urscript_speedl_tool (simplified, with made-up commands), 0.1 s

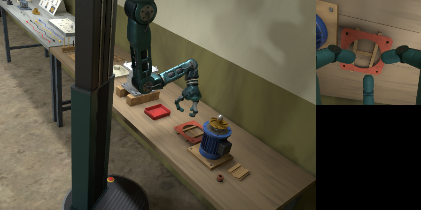R 270 830 1362, 2 100 -1, -34 1 94, 44, tips 0 -31 137, 26 15 136, -26 15 136. Base. Camera 986, 7 51 86, 99 -13 0

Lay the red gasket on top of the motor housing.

speedl(in_tool([0.006, -0.010, 0.229, -0.05, 0.01, 0.56]), a=5)
rq_move(179)
set_thumb([0.000, 0.000, 0.000])
set_index([0.000, 0.000, 0.000])
set_middle([0.000, 0.000, 0.000])
set_base([0.000, 0.000, 0.00])
